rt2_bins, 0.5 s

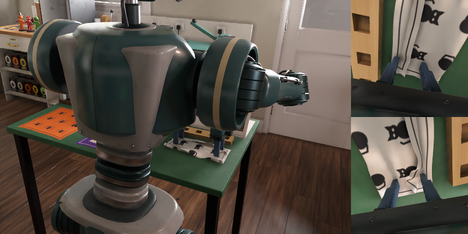R 490 -80 14, 3 -1 -100, 100 1 3, 44. L 503 98 15, 5 0 -100, -100 -1 -5, 44. Base. Camera -526 -364 634, 82 38 -42, 43 -90 2

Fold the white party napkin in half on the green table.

0 128 128 145 129 130 126 153 127 128 135 128 129 130 153 128 128 128
